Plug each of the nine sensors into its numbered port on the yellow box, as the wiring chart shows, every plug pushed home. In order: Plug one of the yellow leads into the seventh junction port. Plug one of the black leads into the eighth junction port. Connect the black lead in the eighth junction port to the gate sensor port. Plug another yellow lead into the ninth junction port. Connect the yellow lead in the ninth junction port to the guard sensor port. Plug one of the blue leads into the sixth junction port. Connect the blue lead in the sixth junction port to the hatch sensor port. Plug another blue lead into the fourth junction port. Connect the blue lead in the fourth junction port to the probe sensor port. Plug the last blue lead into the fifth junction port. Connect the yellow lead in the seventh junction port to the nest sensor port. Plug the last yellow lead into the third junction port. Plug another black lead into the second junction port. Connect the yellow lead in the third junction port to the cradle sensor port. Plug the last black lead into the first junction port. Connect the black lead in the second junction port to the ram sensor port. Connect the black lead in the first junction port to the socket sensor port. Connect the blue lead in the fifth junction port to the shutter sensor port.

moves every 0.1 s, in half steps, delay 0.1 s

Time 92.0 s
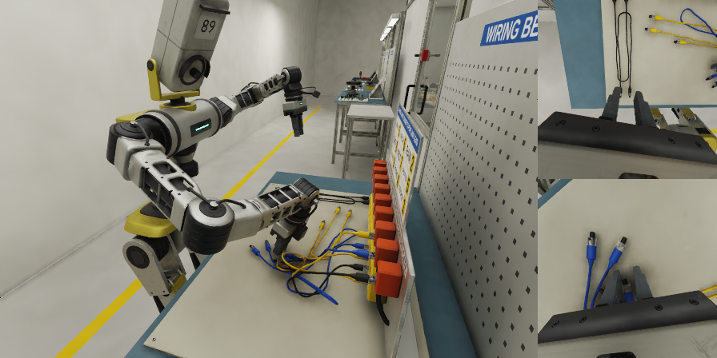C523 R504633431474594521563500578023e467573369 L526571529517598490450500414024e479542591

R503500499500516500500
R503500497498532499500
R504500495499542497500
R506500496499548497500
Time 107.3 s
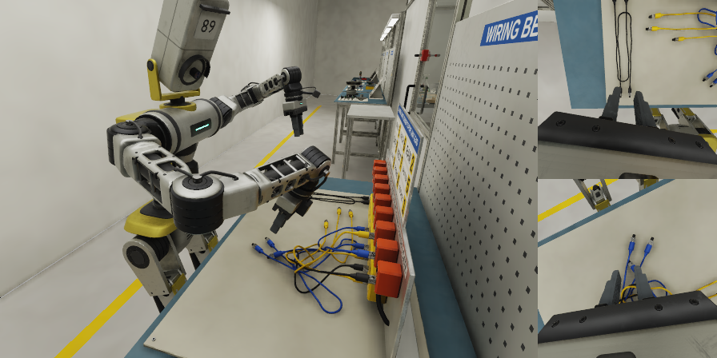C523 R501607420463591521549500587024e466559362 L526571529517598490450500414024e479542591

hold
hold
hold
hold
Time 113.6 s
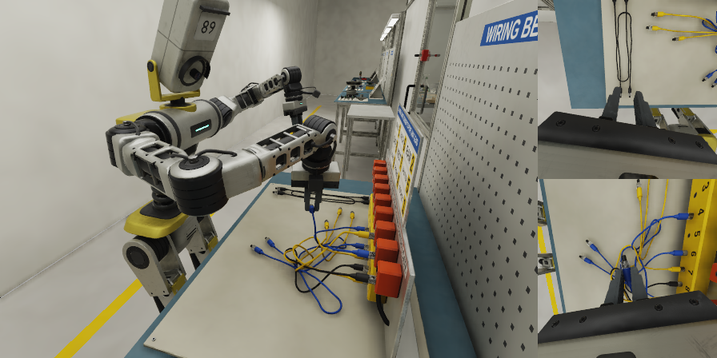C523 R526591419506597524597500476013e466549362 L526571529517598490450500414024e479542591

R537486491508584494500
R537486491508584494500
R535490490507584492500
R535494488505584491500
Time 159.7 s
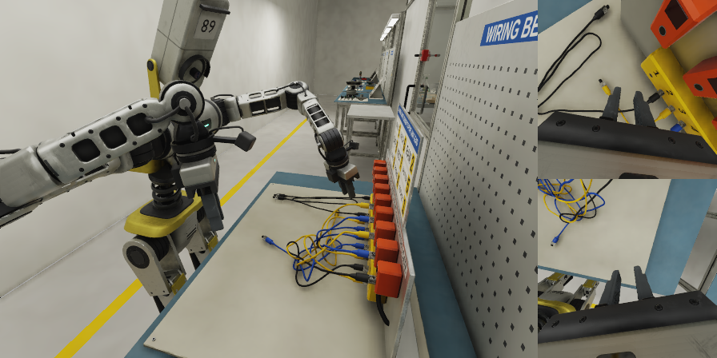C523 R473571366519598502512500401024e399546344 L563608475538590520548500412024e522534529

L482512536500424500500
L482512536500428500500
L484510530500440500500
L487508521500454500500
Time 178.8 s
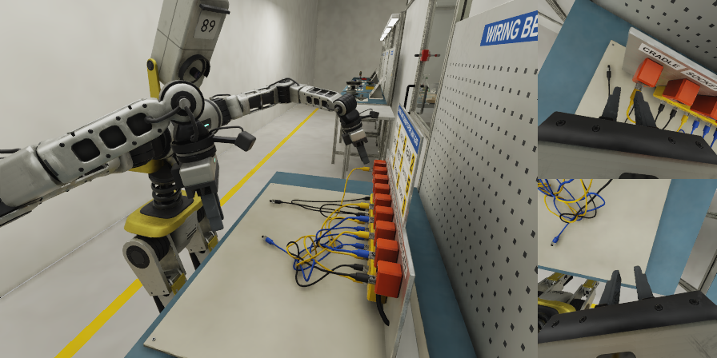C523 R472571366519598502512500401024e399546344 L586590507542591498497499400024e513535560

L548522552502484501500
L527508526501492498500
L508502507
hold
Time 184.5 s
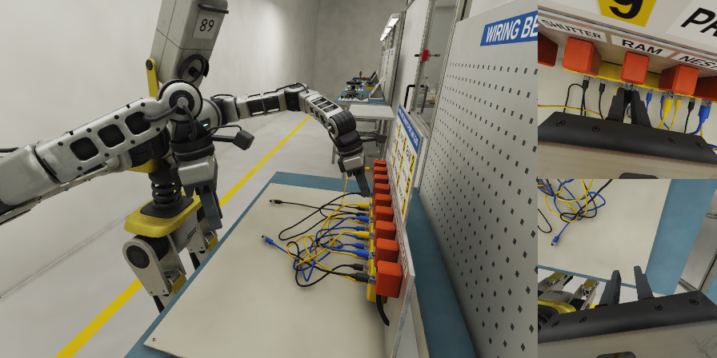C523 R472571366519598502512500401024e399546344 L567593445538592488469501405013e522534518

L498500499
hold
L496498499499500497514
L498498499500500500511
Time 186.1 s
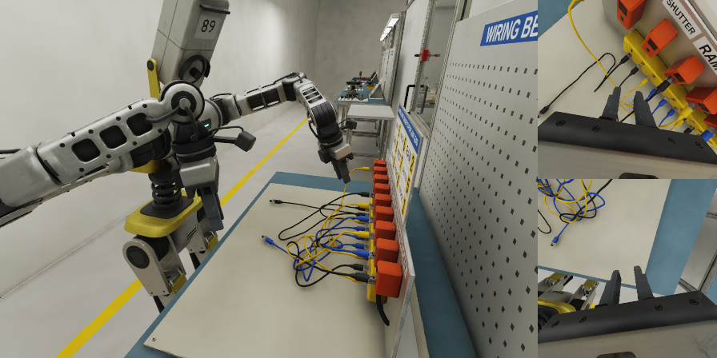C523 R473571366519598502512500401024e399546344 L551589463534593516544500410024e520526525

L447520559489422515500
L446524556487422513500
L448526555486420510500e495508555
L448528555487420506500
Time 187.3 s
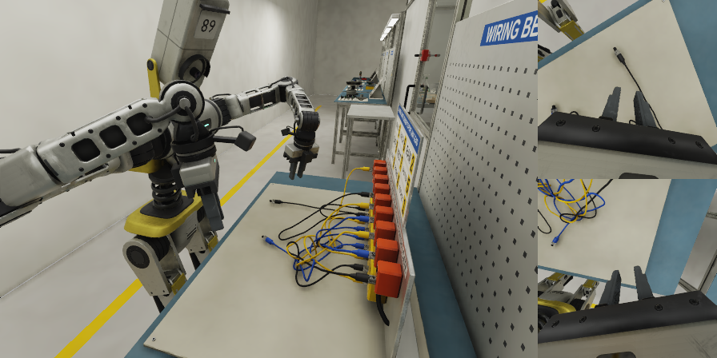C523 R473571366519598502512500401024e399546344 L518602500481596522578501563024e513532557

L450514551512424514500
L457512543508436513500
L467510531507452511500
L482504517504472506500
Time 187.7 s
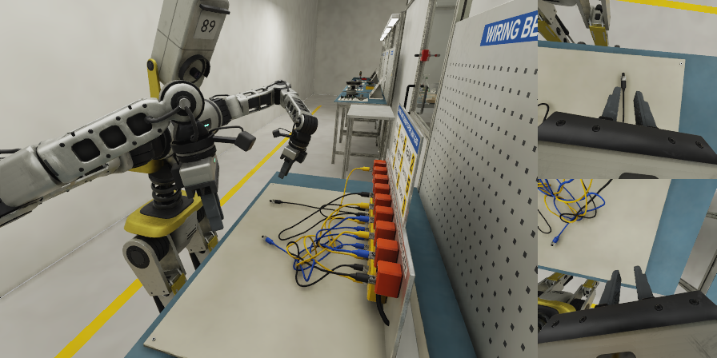C523 R473571366519598502512500401024e399546344 L508605509464592516541501591024e508536567

L494502504501490503500
hold
hold
L499526496500498500500
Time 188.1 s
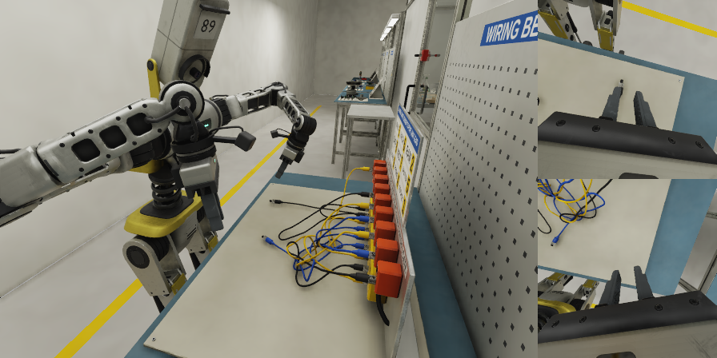C523 R473571366519598502512500401024e399546344 L506605511459591512529500596024e506537570

L497556491500496500500e513510487
L493582489500496500500
L495592488500496500500
L496582492
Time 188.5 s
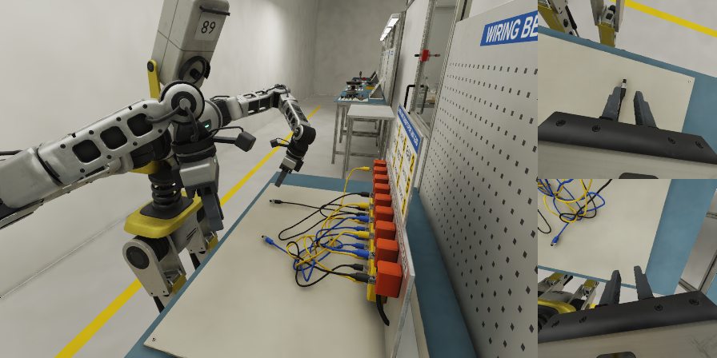C523 R473571366519598502512500401024e400547344 L505616510459590511527500596024e508540568

L498562499
L500544500
L502532501
L500516500
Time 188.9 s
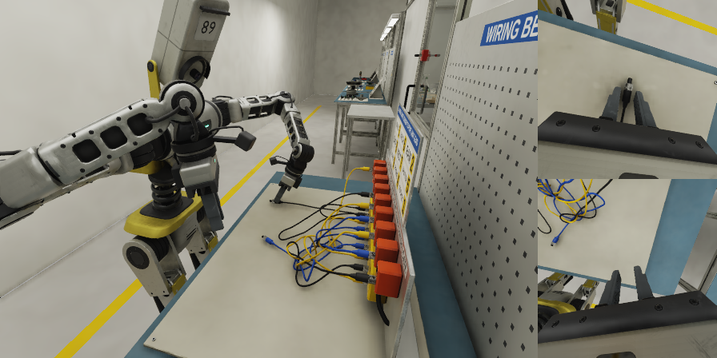C523 R473571366519598502512500401024e400547344 L505631509459590511526500597024e512547563

L500504500
L500502500500498500476
hold
hold
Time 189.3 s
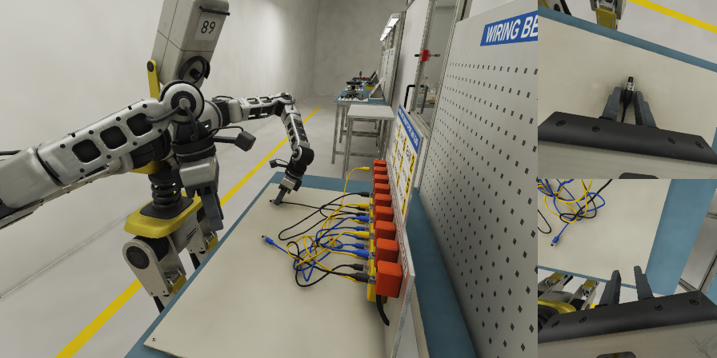C523 R472571366519598502512500401024e400547344 L505632509458590511525500597014e512547563

hold
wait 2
L502474501501502498500
L507442498501504498500
L515410492500508500500
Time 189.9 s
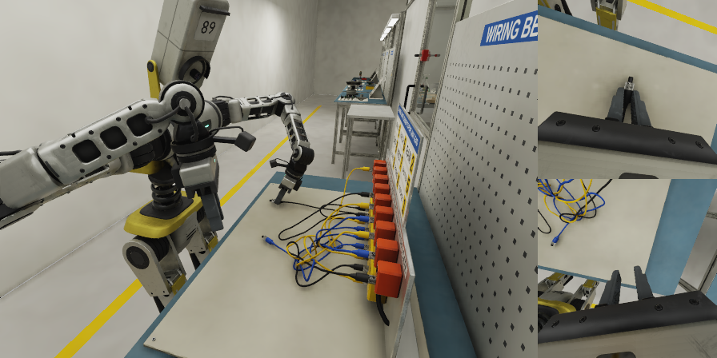C523 R473571366519598502512500401024e400547344 L505629509459591511526500597014e511545565

L526396490500516500500
L540400488497534497500
L549418485494554492500
L554448484494570487500
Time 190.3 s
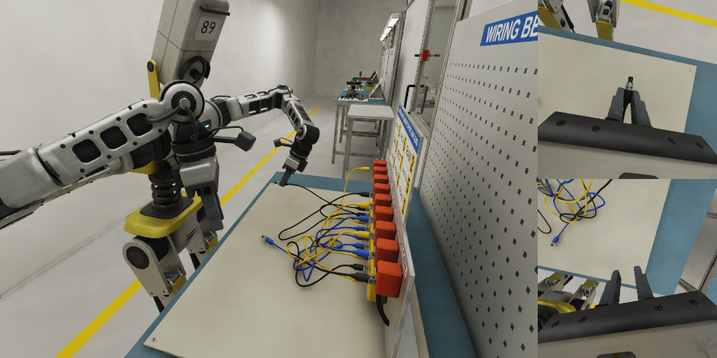C523 R473571366519598502512500401024e400547344 L510610507463591515539500592014e510538564

L554474482490578486500
L554486482487578487500e509482478
L553486479485578489500
L553486479485580493500
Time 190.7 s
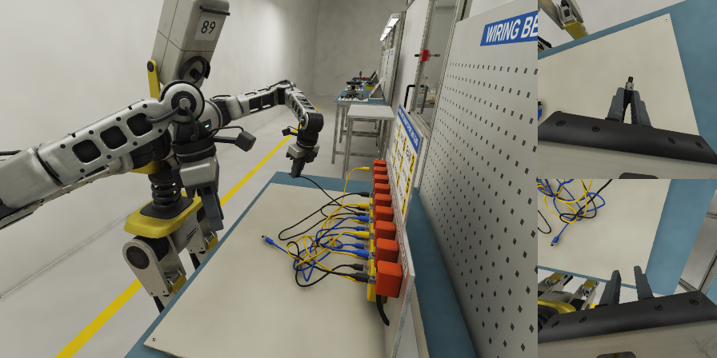C523 R473571366519598502512500401024e400546344 L522602503482596524581500558014e513534558

L551486479487580496500
L551482479492580498500
L551478479498582499500
L550478481507582498500e509484473
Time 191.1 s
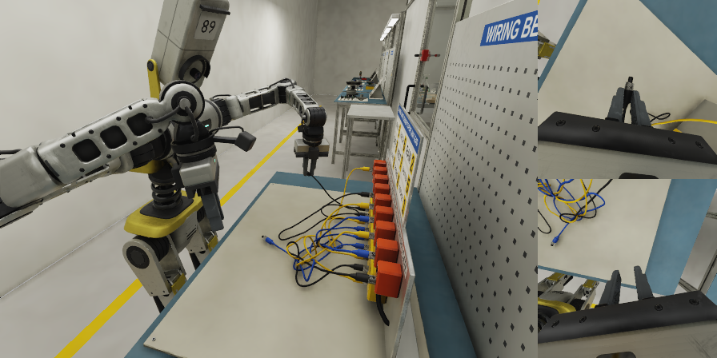C523 R473571366519598502512500401024e399546344 L533599499499598520600500502014e514533556

L550478483515580494500
L552476483521578488500
L554476484524576485500
L552478481518576483500
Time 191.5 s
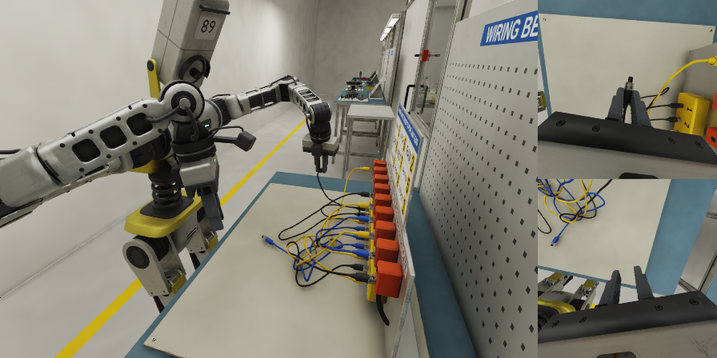C523 R473571366519598502512500401024e399546344 L546593494520594526580500440014e517529548

L552478477511578487500
L550482474504580493500e492494518
L551486472501582498500e490500524
L549490472500582500500e491508527
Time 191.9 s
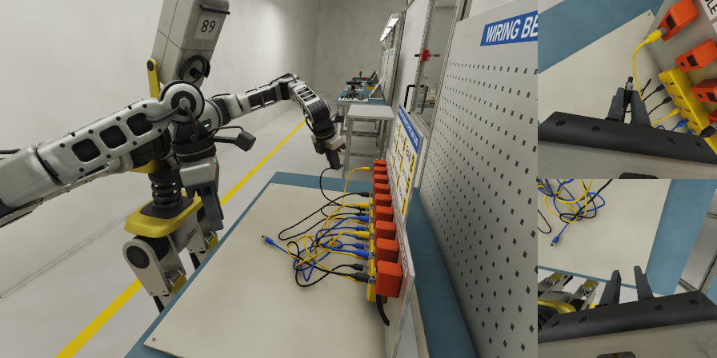C523 R473571366519598502512500401024e399546344 L557589489540590514533500405014e515528551

L547496471500580500500e494516523
L547506473500570500500e499518515
L545516477498556499500
L544526481499532497500
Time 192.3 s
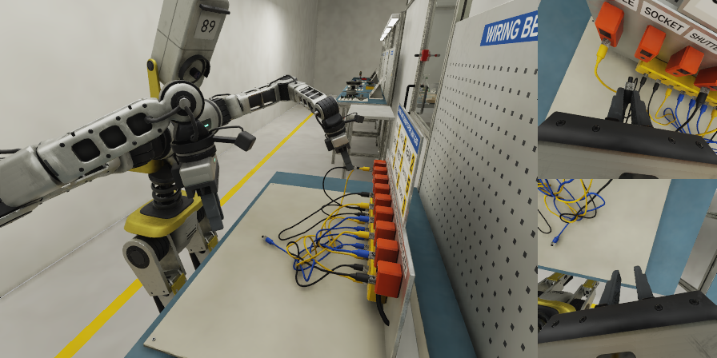C523 R473571366519598502512500401024e399546344 L568589483541591491478500402014e515532553

L537532485501512498500
L522522490
hold
L499500502500500500500
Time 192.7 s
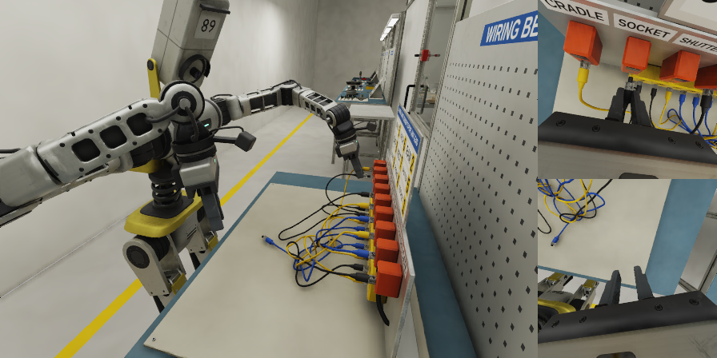C523 R473571366519598502512500401024e399546344 L574594481541590487469500405014e517534550

hold
hold
L507500498
L514500496
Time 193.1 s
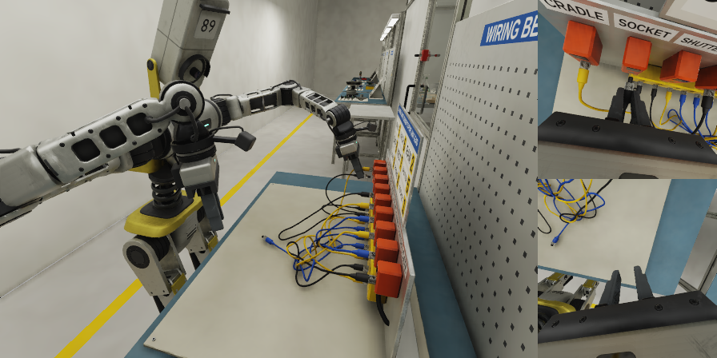C523 R473571366519598502512500401024e399546344 L574594481541590487469500405014e517534551

L516500495
L519500494
L521498492
L524498491
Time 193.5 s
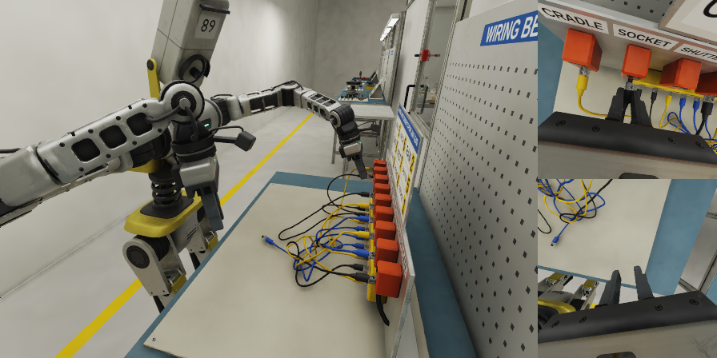C523 R472571366519598502512500401024e399546344 L577594480540591487469500405014e518535548

L522498490
L517498493
hold
hold
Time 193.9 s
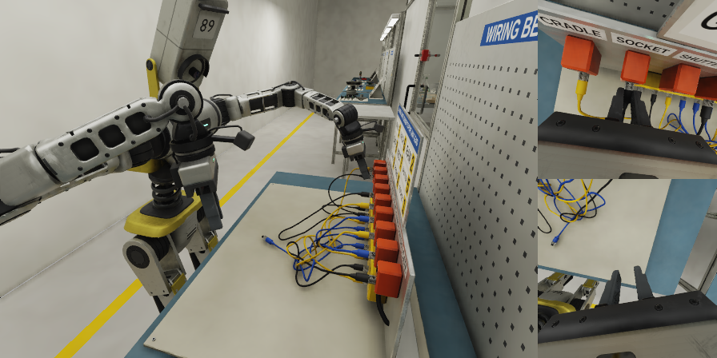C523 R472571366519598502512500401024e399546344 L578594480539591488469500405014e519535546

L508498496
L498498499
L496498499
L496498499498500499515
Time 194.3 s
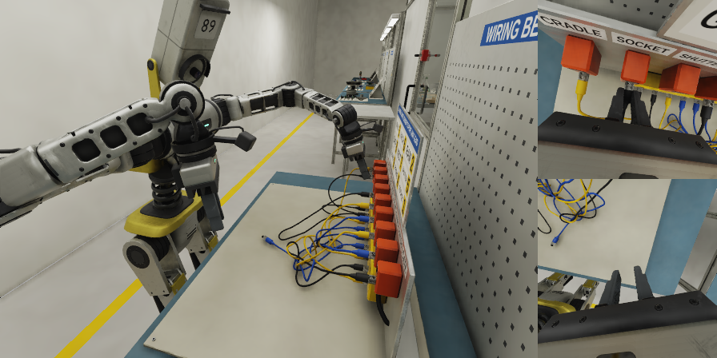C523 R473571366519598502512500401024e399546344 L578594480540591487469500405014e518535548

L497498497498500499510
hold
hold
L499498502
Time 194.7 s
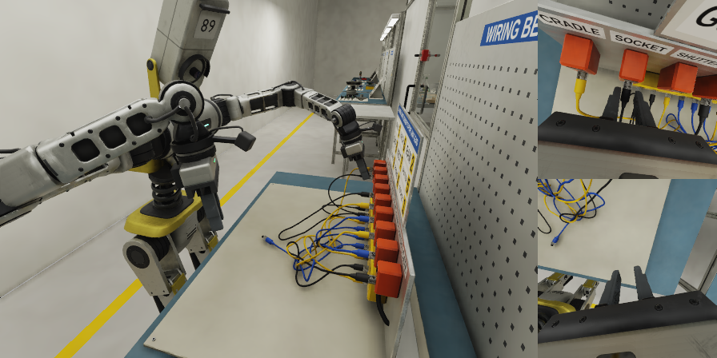C523 R473571366519598502512500401024e399546344 L578594479541590486469500405024e518535548

L491476503500498500500
L477456501500490500500
L453466489502466501500
L433488474501440503500e505466458
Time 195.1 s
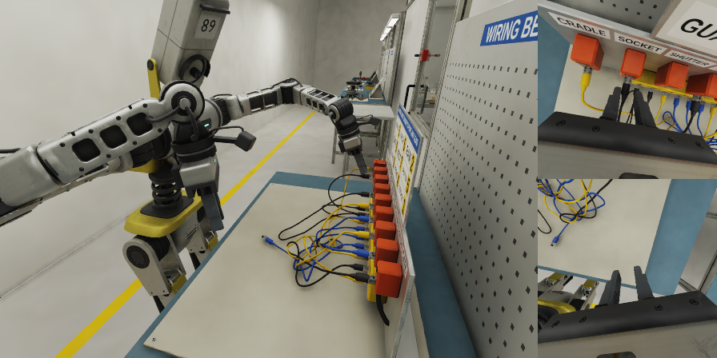C523 R473571366519598502512500401024e399546344 L574588480542590489475499403024e517533549

L421502464501426504500e510468436
L417506464500422506500e512478426
L413510463496420511500e510486425
L412512461493420515500
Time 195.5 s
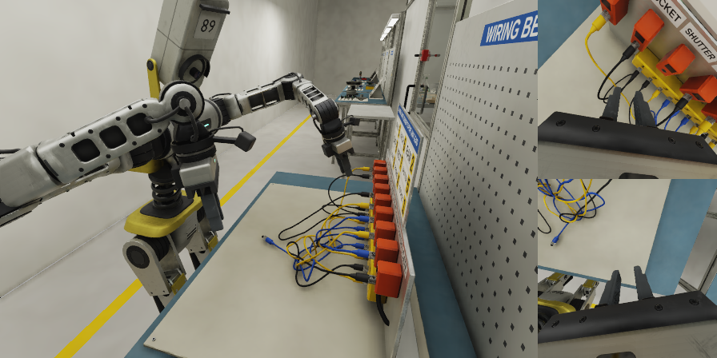C523 R472571366519598502512500401024e399546344 L557589472538592511529500404024e519527537

L412516461491422516500
L412522459489422515500
L413526457487422513500
L413528457489420509500
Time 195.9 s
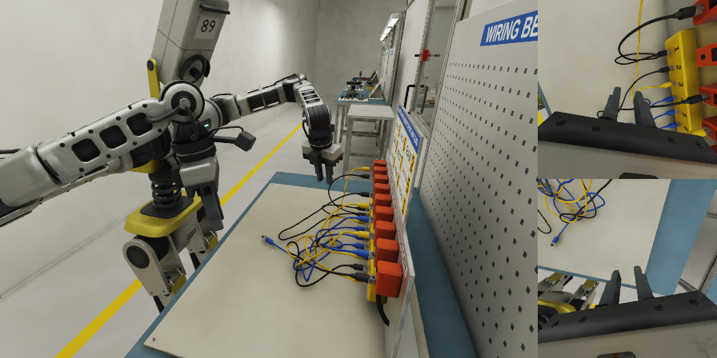C523 R473571366519598502512500401024e399546344 L536593462515597521582500442024e521528521

L413530457495420503500
L413530457504420499500e494504435
L412528459513422500500
L414526461517422499500
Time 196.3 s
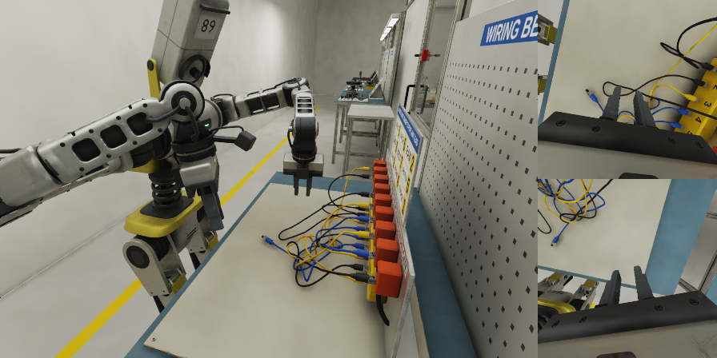C523 R473571366519598502512500401024e399546344 L519599454502596526600500490024e521529512

L414526461518422502500
L416524462517424506500
L427518466513436506500
L444514473509450505500
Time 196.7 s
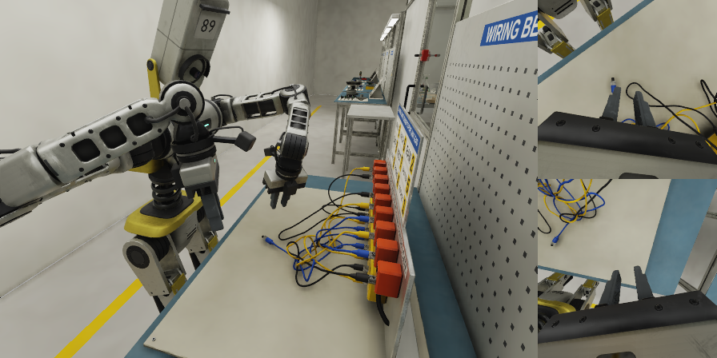C523 R473571366519598502512500401024e399546344 L499604445480592535587500550024e517535495

L470508484506472502500
hold
L500500500
hold
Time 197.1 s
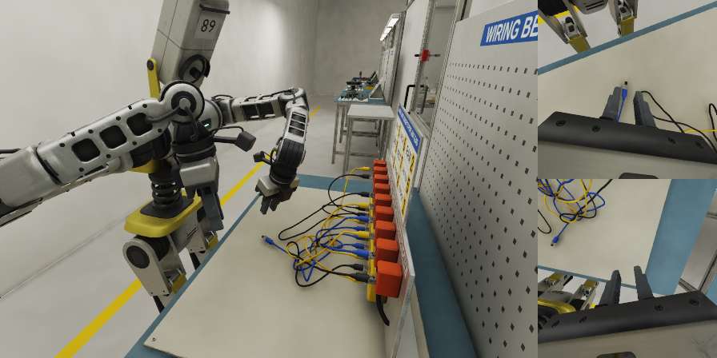C523 R473571366519598502512500401024e399546344 L495605443475591534580500560024e517536493

hold
hold
L502528501
L502558501500498500500
L500582500499496502500
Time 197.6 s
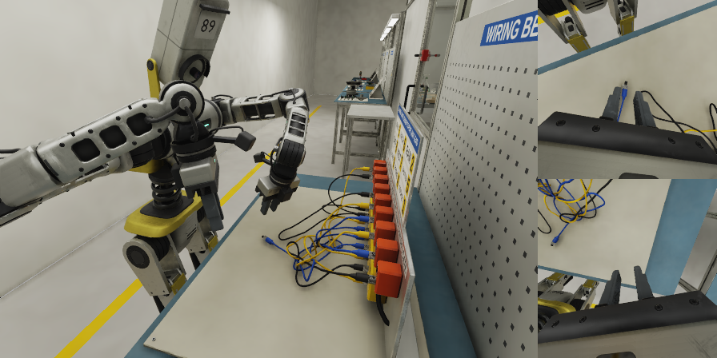C523 R472571366519598502512500401024e399546344 L495607443475591534580500560024e517537493

L502592501
L501582503500498500500
L499562502
L500544500
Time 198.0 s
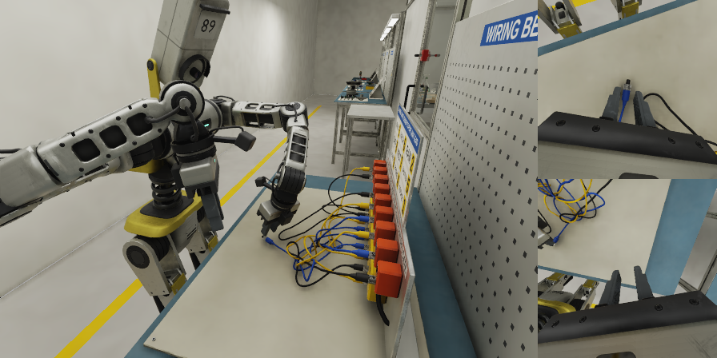C523 R473571366519598502512500401024e399546344 L496627443473590534579500562024e517550490

L500532500
L500518500
hold
hold
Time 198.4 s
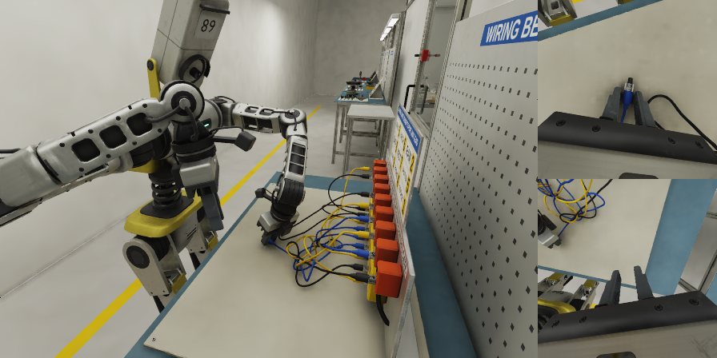C523 R473571366519598502512500401024e399546344 L496632443473590534579500562024e516552490

L500504500498500499476
hold
hold
hold
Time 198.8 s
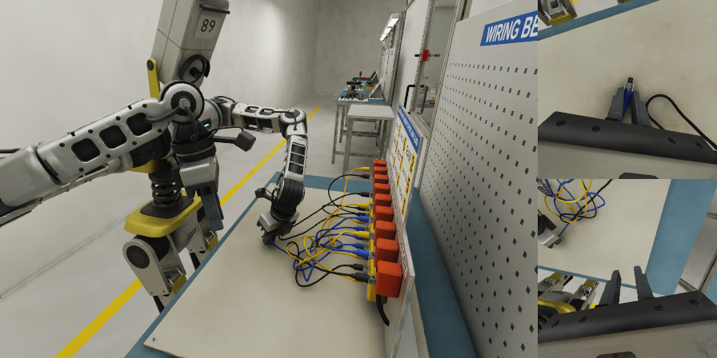C523 R472571366519598502512500401024e399546344 L496632443474591533579500562013e516552490

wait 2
L502474501500500500500
L506442502
L516408507500504500500e507440517
L525392512500512500500e505430523
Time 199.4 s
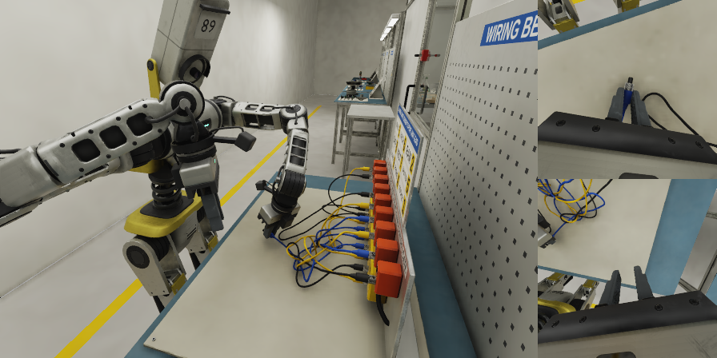C523 R473571366519598502512500401024e399546344 L497624443474591533579500562013e517548491

L543394516495528496500e503430528
L557408519487546494500
L565438521480562491500
L567466522475572492500
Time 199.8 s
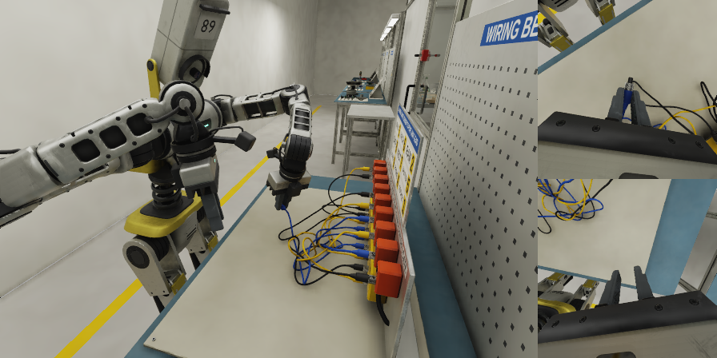C523 R473571366519598502512500401024e399546344 L509602448489595530594501533013e519532501

L567478520476578496500
L567478520481580500500
L568476522491580501500
L568476524498582499500
